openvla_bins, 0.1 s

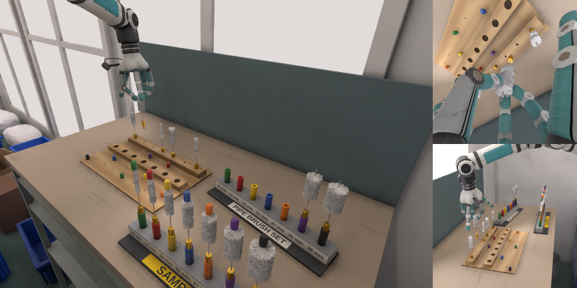R -278 -173 936, 11 94 32, 79 -28 55, 19, tips 0 -18 145, 104 -34 137, 10 14 146, -10 15 146, -104 -34 137. Base. Camera 517, 2 -88 -47

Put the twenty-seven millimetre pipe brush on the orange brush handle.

137 119 114 129 128 128 7 128 128 128 128 128 128 128 128 128 128 128 128 128 128 128 128 128 128
